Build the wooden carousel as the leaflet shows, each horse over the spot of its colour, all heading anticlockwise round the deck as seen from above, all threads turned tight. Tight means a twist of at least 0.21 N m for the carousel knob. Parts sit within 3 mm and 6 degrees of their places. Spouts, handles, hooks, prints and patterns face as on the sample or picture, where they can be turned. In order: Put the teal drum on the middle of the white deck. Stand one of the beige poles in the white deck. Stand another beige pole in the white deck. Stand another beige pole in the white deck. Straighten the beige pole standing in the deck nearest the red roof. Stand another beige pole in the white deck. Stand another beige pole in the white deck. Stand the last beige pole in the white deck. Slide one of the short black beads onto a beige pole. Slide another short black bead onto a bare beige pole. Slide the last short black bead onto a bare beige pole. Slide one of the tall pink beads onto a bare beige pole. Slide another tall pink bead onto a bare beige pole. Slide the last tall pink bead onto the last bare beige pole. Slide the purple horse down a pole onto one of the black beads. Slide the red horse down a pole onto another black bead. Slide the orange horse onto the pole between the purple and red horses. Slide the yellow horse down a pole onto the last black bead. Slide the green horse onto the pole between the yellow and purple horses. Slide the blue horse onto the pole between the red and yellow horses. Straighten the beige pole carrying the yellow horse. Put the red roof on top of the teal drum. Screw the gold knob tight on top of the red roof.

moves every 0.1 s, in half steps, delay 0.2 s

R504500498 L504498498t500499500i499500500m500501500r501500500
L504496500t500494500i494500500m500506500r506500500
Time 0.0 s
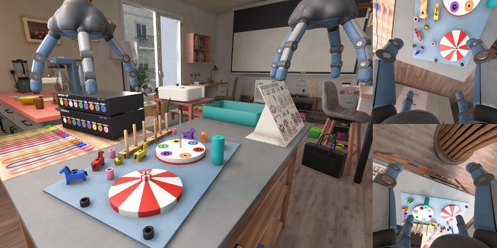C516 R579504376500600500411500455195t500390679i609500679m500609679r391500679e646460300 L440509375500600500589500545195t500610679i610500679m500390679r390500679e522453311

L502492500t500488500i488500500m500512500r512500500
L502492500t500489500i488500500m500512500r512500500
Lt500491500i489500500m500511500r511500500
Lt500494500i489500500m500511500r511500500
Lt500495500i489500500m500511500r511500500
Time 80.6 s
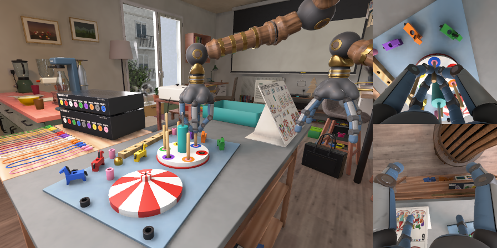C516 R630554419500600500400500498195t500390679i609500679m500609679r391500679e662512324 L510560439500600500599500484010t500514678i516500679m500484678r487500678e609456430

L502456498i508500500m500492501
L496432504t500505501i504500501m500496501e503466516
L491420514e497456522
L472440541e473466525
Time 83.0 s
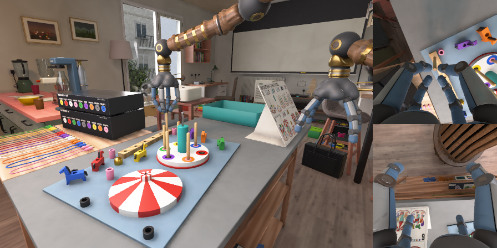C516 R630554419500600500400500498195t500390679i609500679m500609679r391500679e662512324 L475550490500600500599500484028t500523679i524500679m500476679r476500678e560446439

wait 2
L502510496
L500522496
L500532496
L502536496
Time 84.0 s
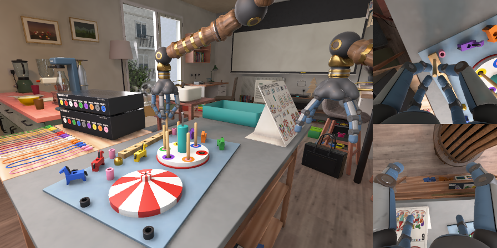C516 R630554419500600500400500498195t500390679i609500679m500609679r391500679e662512324 L474559490500600500599500484028t500523679i524500679m500476679r476500678e557451437

L502496498
hold
hold
hold
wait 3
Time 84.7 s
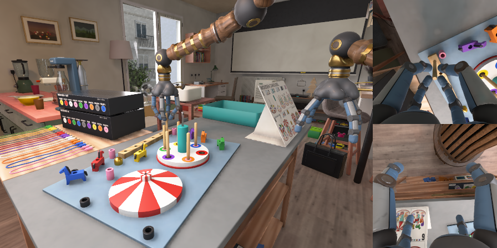C516 R630554419500600500400500498195t500390679i609500679m500609679r391500679e662512324 L475560490500600500599500484028t500523679i524500679m500476679r476500678e556452436

Lt500495500i494500500m500506500r504500501
hold
Lt500495499i494500499r505500500
Lt500495499i493500499m500506499r506500499
Lt500495500i494500500m500506500r506500500
Lm500506500r505500500
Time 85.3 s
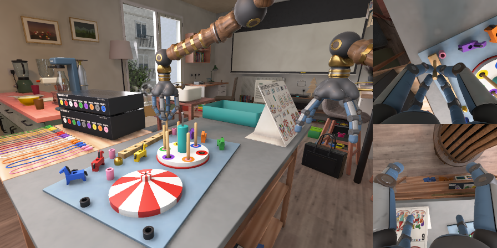C516 R630554419500600500400500498195t500390679i609500679m500609679r391500679e662512324 L475560490500600500599500484017t500518679i518500679m500482679r480500679e556452436

Lt500496501i494500500m500505500r505500500
Lt500501500i498500499m500501499
L504496498t500491495i486500492m500514492r513500493
Lt500483488i474500482m500526482r526500483
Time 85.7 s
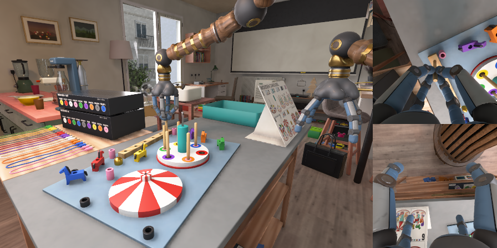C516 R630554419500600500400500498195t500390679i609500679m500609679r391500679e662512324 L475560490500600500599500484009t500514680i513500680m500486680r485500680e556452436

Lt500476484i466499474m500534475r534500474
hold
L502486496r532500476e494490504
L502468496e502480510
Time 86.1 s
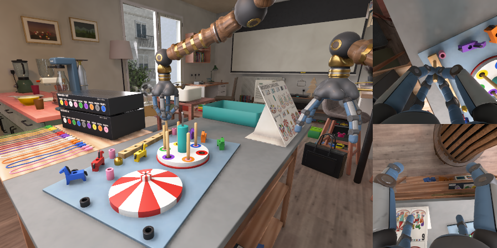C516 R630554419500600500400500498195t500390679i609500679m500609679r391500679e662512324 L475560490500600500599500484005t500513678i512500678m500488678r487500679e557452436

L502442498
L504420498
L506406494500498500500
L511404482e535456519
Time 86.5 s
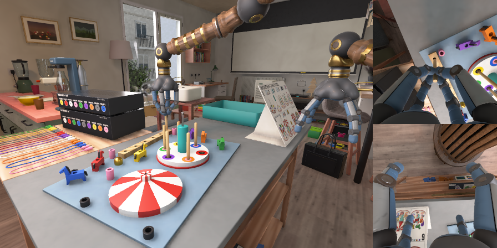C516 R630554419500600500400500498195t500390679i609500679m500609679r391500679e662512324 L475551490500600501599500484005t500513678i512500678m500488678r487500679e559448439

L521412463498494500500e547458518
L534430441498490500500e562470512
L545454422498488500500e570484505
L553476412498488500500e574500497
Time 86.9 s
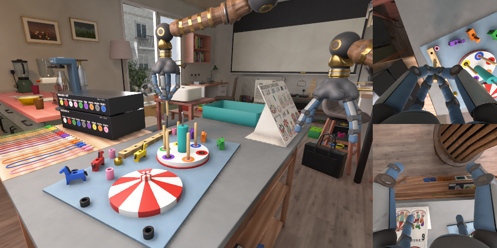C516 R630554419500600500400500498195t500390679i609500679m500609679r391500679e662512324 L478532485500600501599500488005t500513678i512500678m500488678r487500679e570439443

L555492406498486500500e570506493
L554498404498486498500e566508490
L554500402498486498500e562508488
L554498402496486498500e560504488
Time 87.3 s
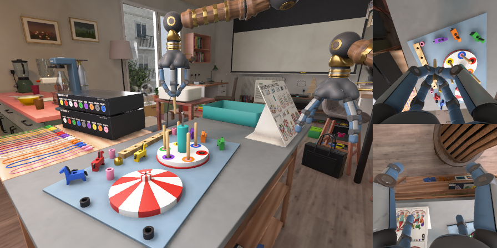C516 R630554419500600500400500498195t500390679i609500679m500609679r391500679e662512324 L489527466499600502600501498005t500513678i512500678m500488678r487500679e587437443

L556498404496486498500e558504486
L556498404498486500500e555502484
L554500404498484500500e551502484
L554506404498486498500e545510482
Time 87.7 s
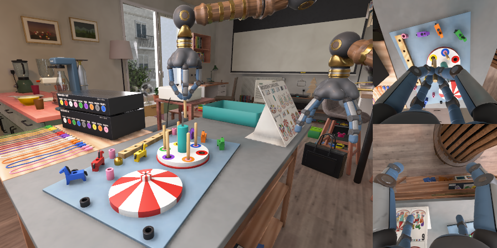C516 R630554419500600500400500498195t500390679i609500679m500609679r391500679e662512324 L500527445500600501600500508005t500513678i512500678m500488678r487500678e601438440

L551526412498488498500e537518481
L543554424498488500500e529528479
L530576445498492500500
L515590471498496498500
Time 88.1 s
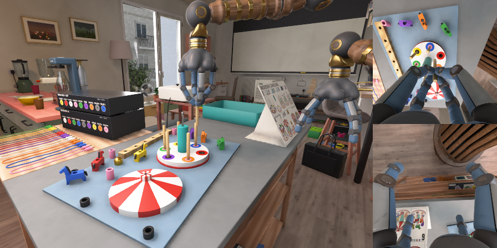C516 R630554419500600500400500498195t500390679i609500679m500609679r391500679e662511324 L512531426500600501598500518005t500513678i512500678m500488678r487500678e612439436

L508584490
L504564494
L502536498
L502512498
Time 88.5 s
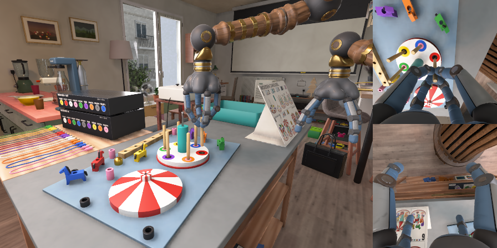C516 R630554419500600500400500498195t500390679i609500679m500609679r391500679e662512324 L515550420501600500598499521005t500513678i512500678m500488678r487500678e613449432

Li468500476r533501475
L502496498
hold
L502500498
